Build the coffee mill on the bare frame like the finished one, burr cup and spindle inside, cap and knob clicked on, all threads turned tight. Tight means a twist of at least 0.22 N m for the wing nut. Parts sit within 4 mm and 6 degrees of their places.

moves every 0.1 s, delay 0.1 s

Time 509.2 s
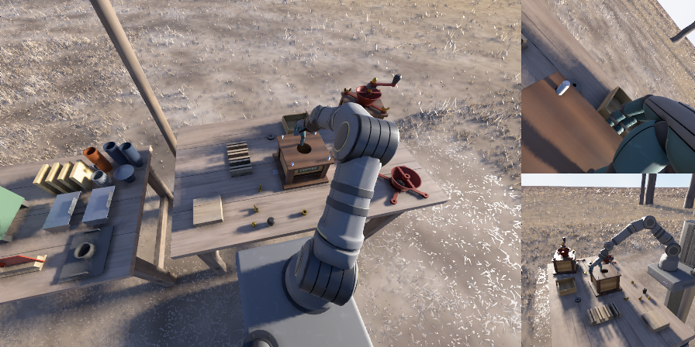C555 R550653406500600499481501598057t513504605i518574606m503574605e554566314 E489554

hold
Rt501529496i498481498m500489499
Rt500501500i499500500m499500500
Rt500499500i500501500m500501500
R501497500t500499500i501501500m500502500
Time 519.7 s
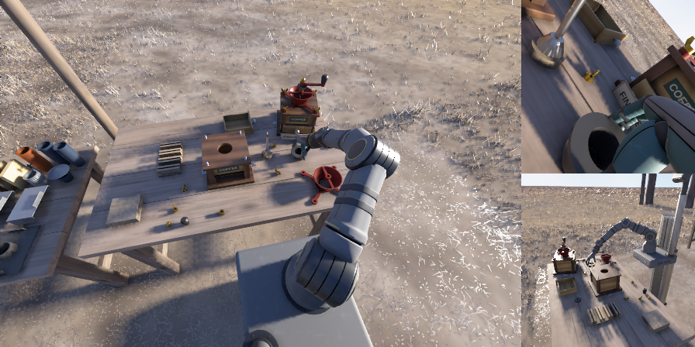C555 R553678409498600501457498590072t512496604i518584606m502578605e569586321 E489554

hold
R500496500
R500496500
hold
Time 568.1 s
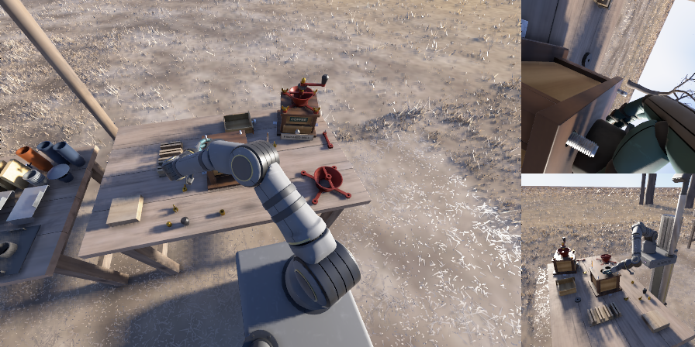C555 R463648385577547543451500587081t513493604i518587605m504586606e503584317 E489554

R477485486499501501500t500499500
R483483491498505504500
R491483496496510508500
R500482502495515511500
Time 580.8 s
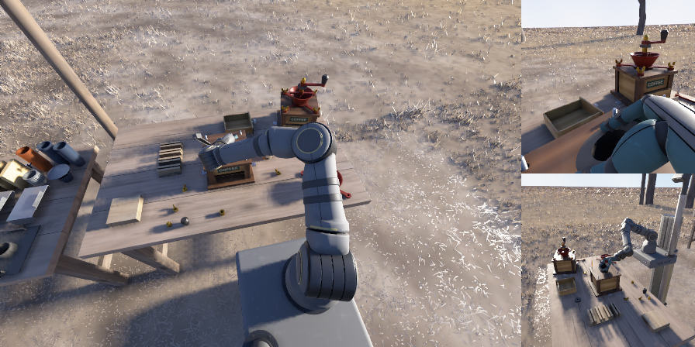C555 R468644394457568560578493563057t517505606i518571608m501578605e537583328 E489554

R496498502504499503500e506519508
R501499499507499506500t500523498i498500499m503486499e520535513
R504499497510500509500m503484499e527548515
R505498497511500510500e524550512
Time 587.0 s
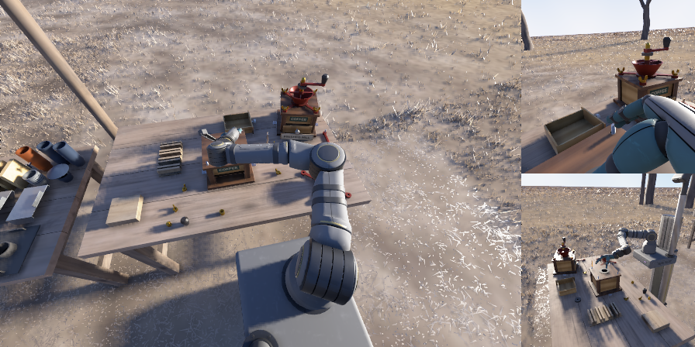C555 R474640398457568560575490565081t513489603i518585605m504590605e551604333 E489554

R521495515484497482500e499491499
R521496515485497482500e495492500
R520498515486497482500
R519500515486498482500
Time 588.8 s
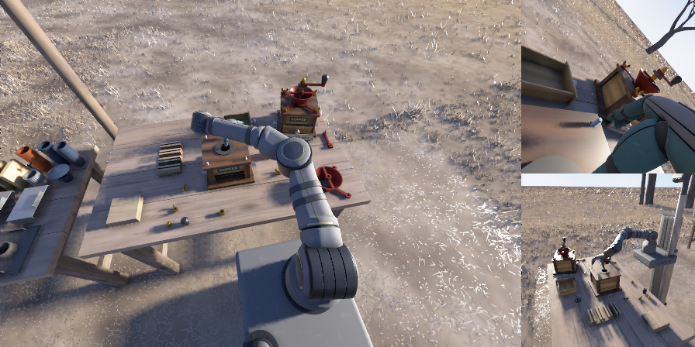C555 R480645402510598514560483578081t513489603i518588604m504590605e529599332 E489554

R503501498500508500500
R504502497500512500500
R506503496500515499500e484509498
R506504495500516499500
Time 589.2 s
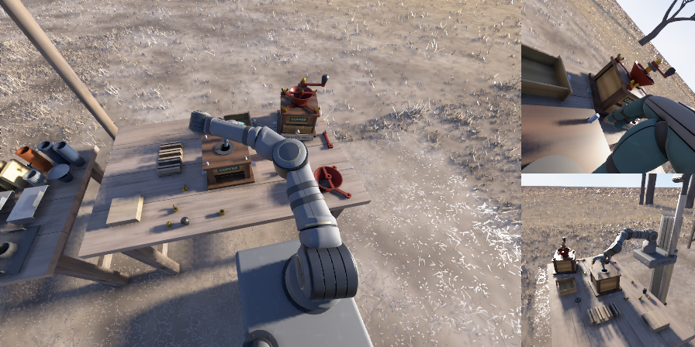C555 R481646401512598512569483570081t513489603i518588604m504590605e525600332 E489554

R506505495500516500500
R505508497500511500500
R504510499500506500500
R504508500
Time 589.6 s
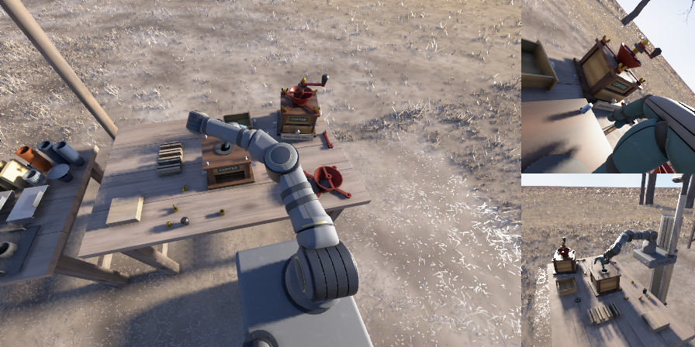C555 R482648399514598510578482560081t513489603i518588604m504590605e521602331 E489554

R505504501
R506501501
R506500501
R505500501
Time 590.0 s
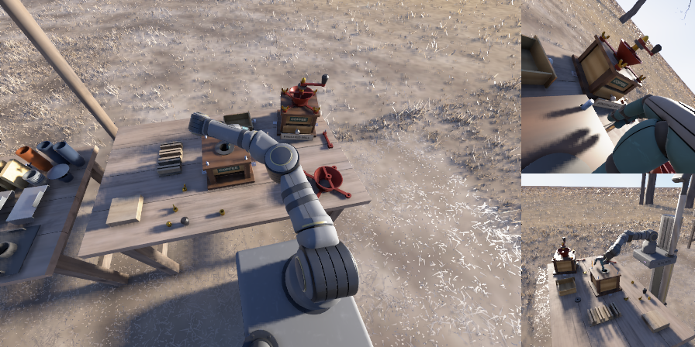C555 R484649399515598510579482559081t513489603i518588604m504590605e522603331 E489554

hold
Rt499501501
R501499500
Rt498502501
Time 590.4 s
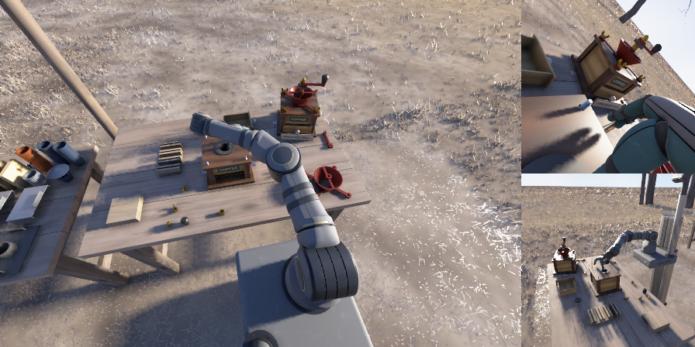C555 R485650400515598510579482559081t513489603i518588604m504590605e523603332 E489554

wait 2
R502499500
R503499500
Rt499501500
hold
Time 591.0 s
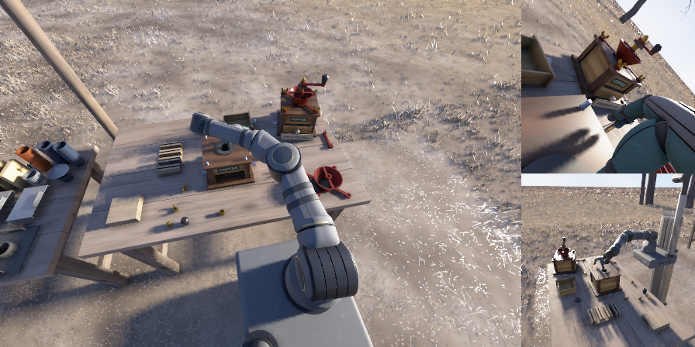C555 R485649400515598510579482559081t513489603i518588604m504590605e523603332 E489554

Rt499502500
hold
hold
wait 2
Rt499501501
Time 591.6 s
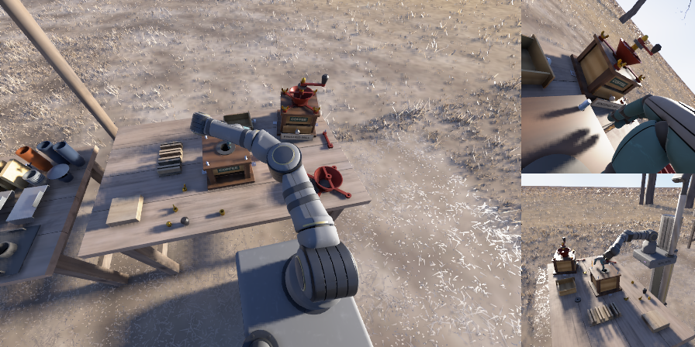C555 R485649400515598510579482559081t513490603i518588604m504590605e523603332 E489554

hold
hold
R499495500
R498490500
R498485500
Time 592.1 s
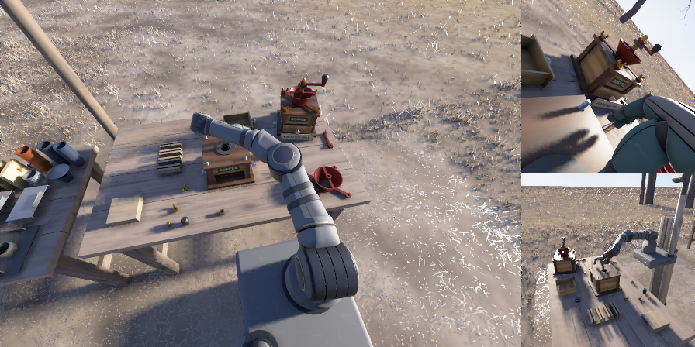C555 R485649400515598510579482559081t513490603i518588604m504590605e523602331 E489554

R499484499
R500489499t500499500
Rt501499500
hold
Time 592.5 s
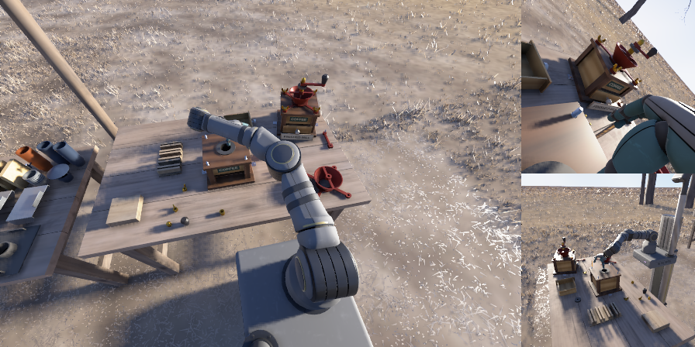C555 R484644399515598510579482559081t512490603i518588604m504590605e522600331 E489554

hold
R504493501503497503500t500505501i500494501m500494500
R507488502506493506500t500511501i500489501m500488500
R514483503510489510500t500512501i500489500m500488500e548479504
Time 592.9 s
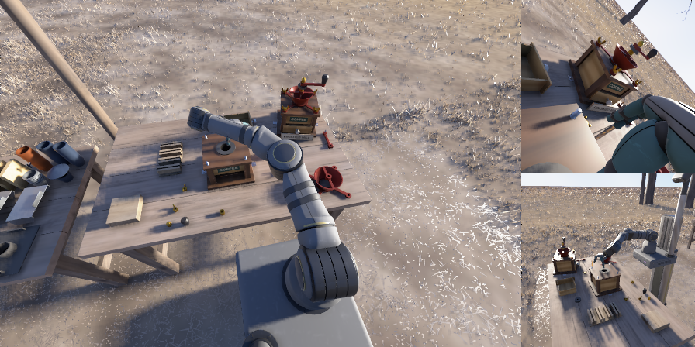C555 R485643400513598512578483560081t513492604i518585606m504587605e523600331 E489554

R518482504511487512500t500513500i500493499m500488500
R521481504511486514500t500512500i500493499m500488500
R522482504511486514500t500512500i500489500m500488500
R522482504510486515500t500513500i500488500m500488500
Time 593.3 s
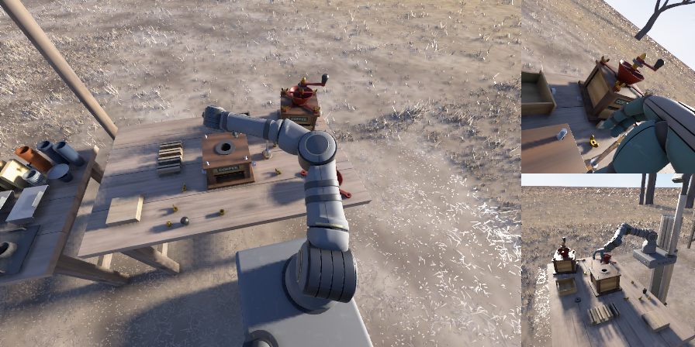C555 R490636402496596526570484570052t513508605i517573605m504571605e542593332 E489554

R522483505510486515500t500511500i500488500m500489500
R523484506509486516500t500504500i500497500m500498500e556503483
R523485506509485516500t501520495i500487497m500493498e554508481
R524485507508485516500t500502500i500496500m500497500e551513479
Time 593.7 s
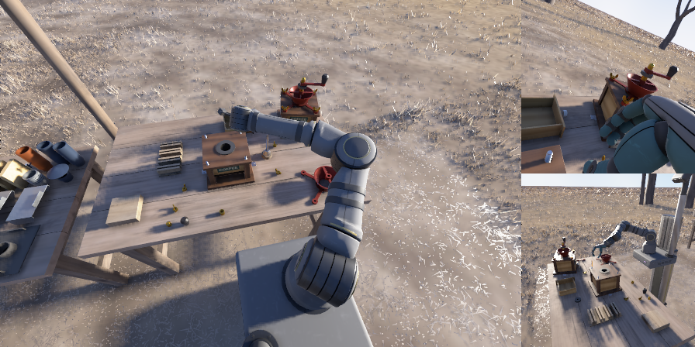C555 R498630404470589535558488580027t513521604i517560605m504561605e566591325 E489554

R524486507508485516500t501510497i500492498m500495499
R525488508507486517500t502522490i499483494m500490497
R526489508506486518500t499495501i500502501m500501501
R527493509506486518500t499489503
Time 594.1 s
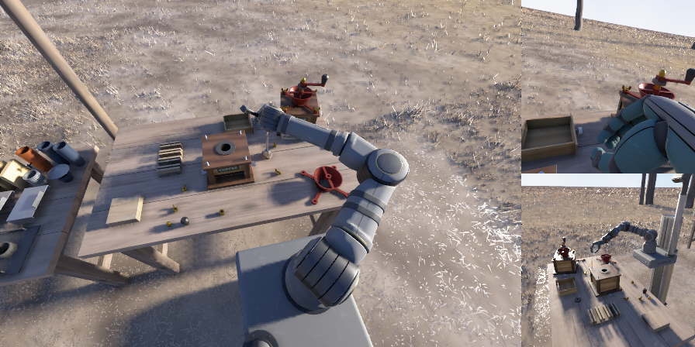C555 R504626406450579536547490588000t514537599i517547602m504553603e578596319 E489554

R527496509505486518500
R527502509505485518500
R526507509504485518500
R524514509503486518500e512533487
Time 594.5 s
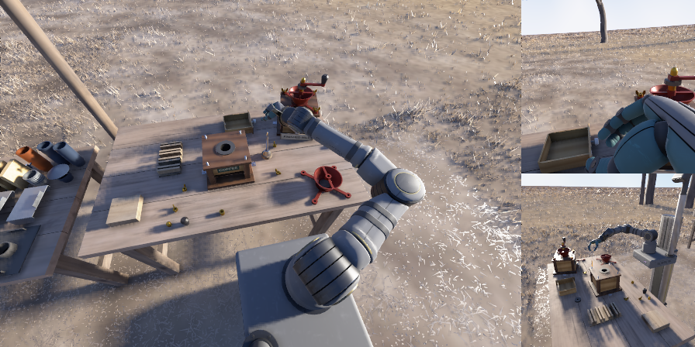C555 R514625409426561528530493595024t513521604i517557605m504558606e590607309 E489554

R520518508502486518500e505544492
R516522507502486518500
R513525506502486518500
R509528505501486518500e482556502
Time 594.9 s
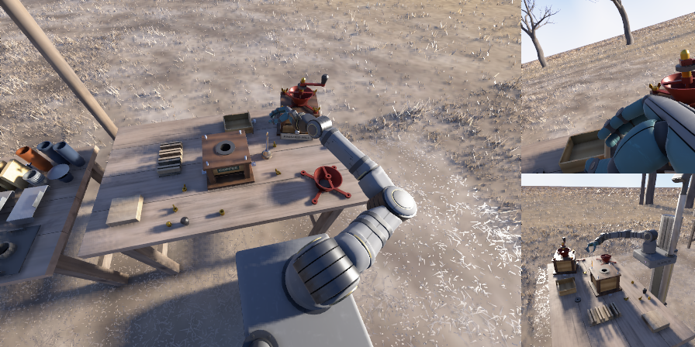C555 R520632411411542515515496599024t513521604i517557605m504558606e590624307 E489554

R507529504500485518500e478545505
R505529503499485518500e476533509
R503529503498485518500e475523513
R501529502497485518500e474513518
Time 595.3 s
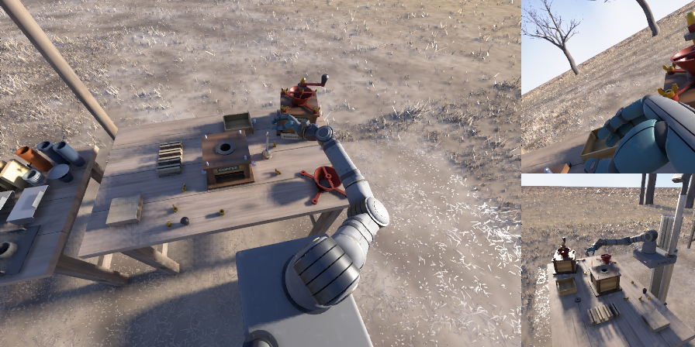C555 R522640412403524500500498600024t513521604i517557605m504558606e585636308 E489554

R501528502497486518500e472505522
R501524502498489515500e473501521
R501521502498492511500e474499519
R500514501499495506500
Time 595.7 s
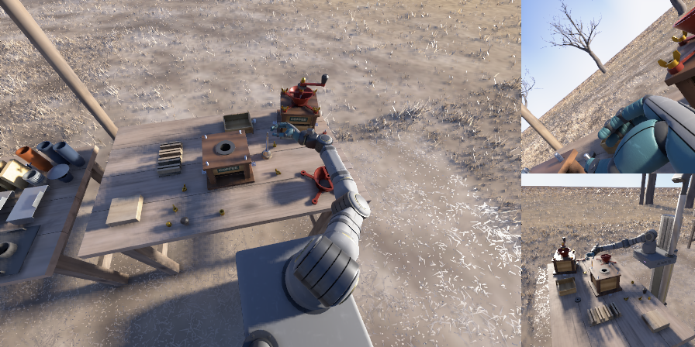C555 R522649412401504484484500599024t513521604i517557605m504558606e575639315 E489554

R500507500
hold
hold
hold
hold
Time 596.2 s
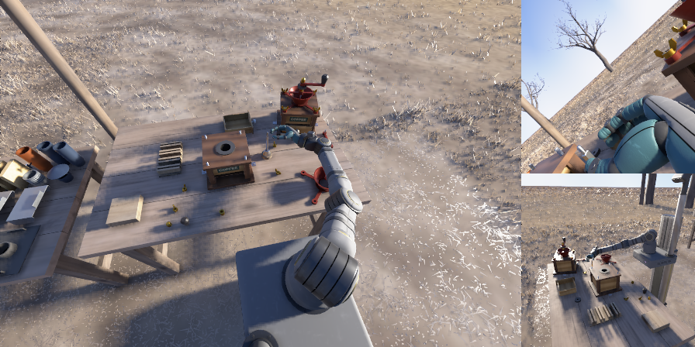C555 R522652412402500481481500598024t513521604i517557605m504558606e570639319 E489554

hold
hold
R499500500
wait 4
R494501499
R487503498
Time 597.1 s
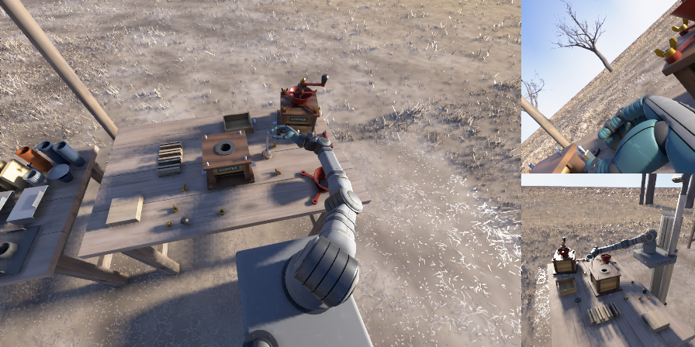C555 R522652412402500481481500598024t513521604i517557605m504558606e570639318 E489554

R484504497499500500500
R486504497
R491503498
R496501499
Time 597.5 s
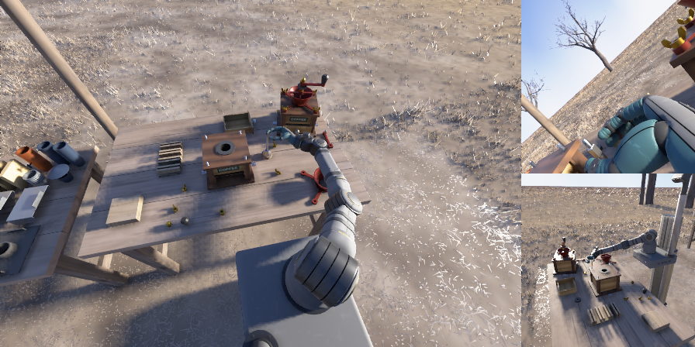C555 R517653411402500481481501598024t513521604i517557605m504558606e571640318 E489554

hold
hold
Rt500503500i500497500m500497500
Rt500505500i500494500m500494500
hold
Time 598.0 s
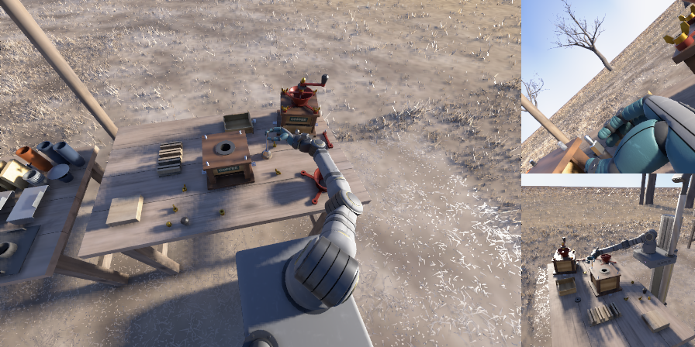C555 R516653411402500481481501598024t513521604i517557606m504558606e571641317 E489554

Rt500504500i500494500m500494500
Rt500504500i500494500m500494500
Ri500494500m500494500
Rt500504500i500494499m500494499
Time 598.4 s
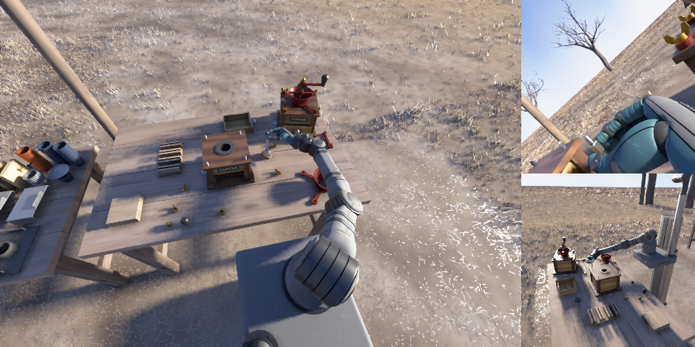C555 R516653411402500481481501598011t513526604i517550606m504550606e571641317 E489554

Rt500504500i500494499m500494499
Rt500502499i500497499m500498499
Rt501509497i500495498m500497498
Rt501516494i499491496m500495497
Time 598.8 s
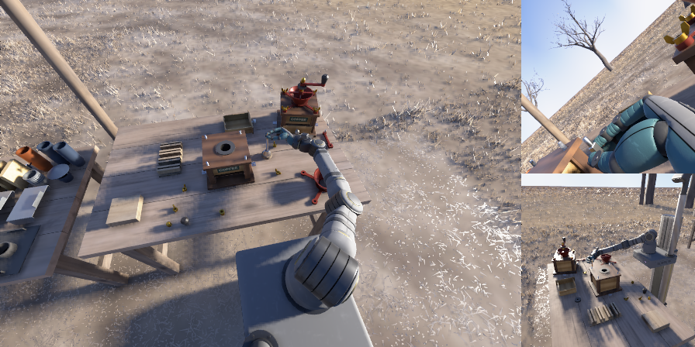C555 R516653411402500481481501598005t513528605i518545606m504546606e571641317 E489554

Rt501518493i499490495
R500499500i499489496m500494497e502496501
R500493500e506493501
R500487500m501493497e509489500
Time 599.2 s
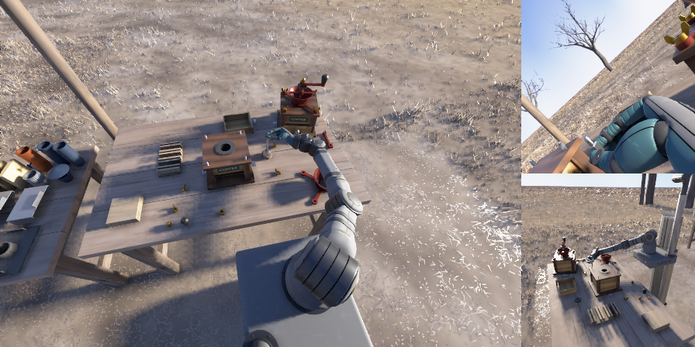C555 R516653411402500481481501598003t513530604i517544605m503546605e571640318 E489554

R500482500t502516494i499489495e510489500
R501483500t501511497i500492497m501495498e509489500
R500488500t502512496i500492496
Rt502514495i500491496m500494497
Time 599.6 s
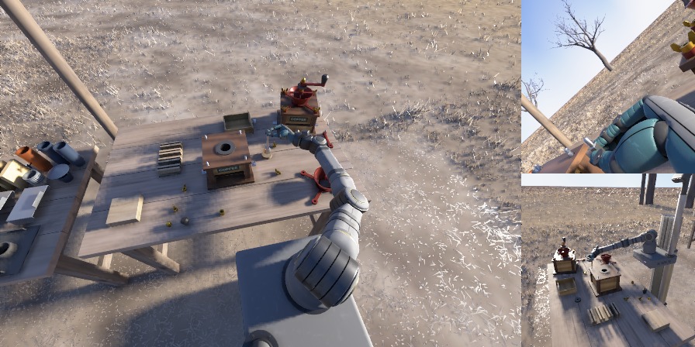C555 R516648411402500481481501598003t512529604i517544605m504546606e575636318 E489554

Rt502516494i499490495
Rt502517494
hold
R500497500
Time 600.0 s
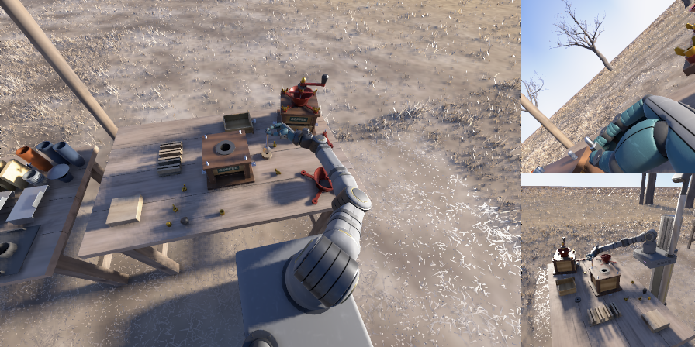C555 R516647411402500481481501598003t512530604i517544605m504546605e575636317 E489554

R499483499e508490499
R497466498e515478499
R491451495e519470498
R484446492e518469497
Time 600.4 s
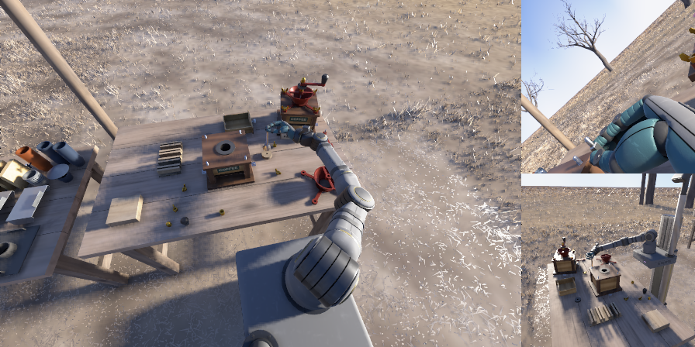C555 R516642411402500481481501598003t512530604i517544605m504546605e577632317 E489554

R474447488
R466451485
R457458481500501500500
R452466479
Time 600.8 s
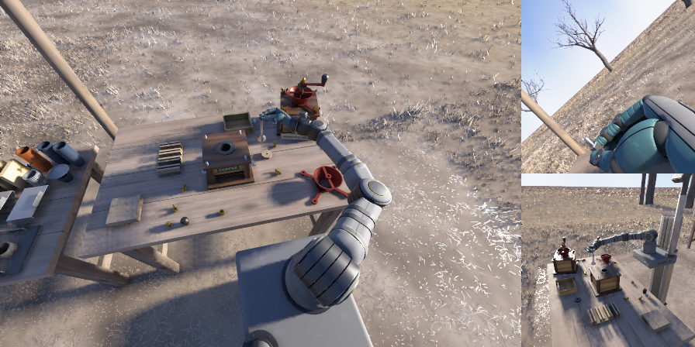C555 R508624407402500481481501598003t512530604i517544605m504546605e583622316 E489554

R447475477
R445481477
R444489476
R446496476
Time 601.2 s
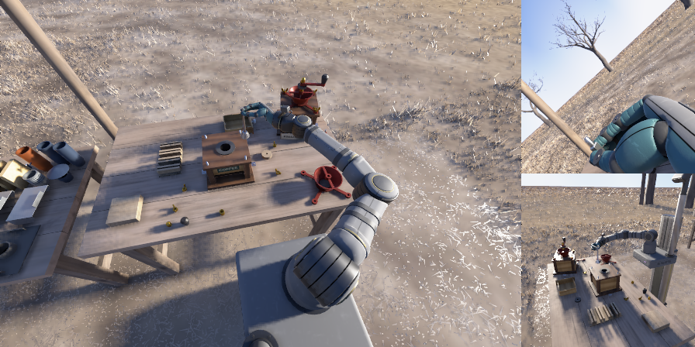C555 R490614400402500482482501598003t512530604i517544605m504546605e583616317 E489554

R456505480
R469513486
R483519493
R493522498t503516494
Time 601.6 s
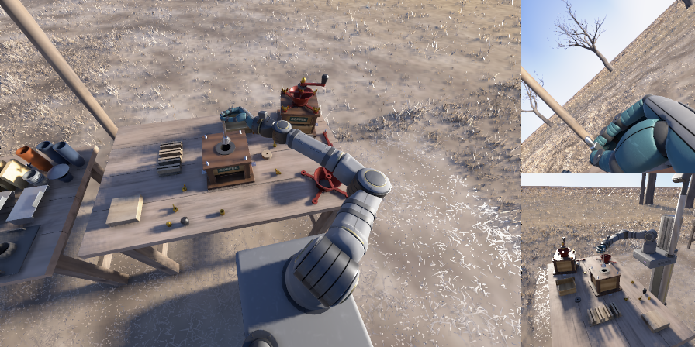C555 R473614393402500482482501598003t512530604i517544605m504546605e579617320 E489554

R499516500
R501508500
hold
hold
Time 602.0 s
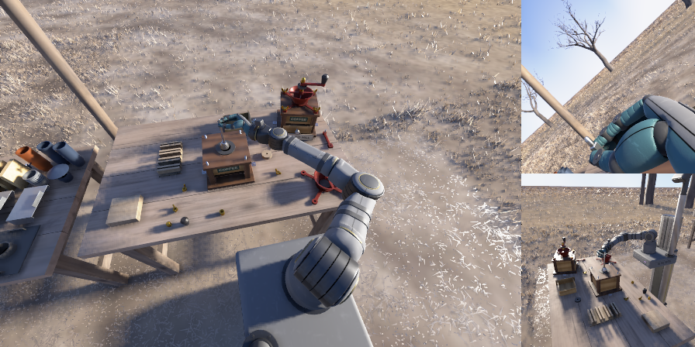C555 R472621392402500482482501598003t513530604i517544605m504546605e578621320 E489554

hold
R500505500
R500511500499501500500
R501517500499501501500
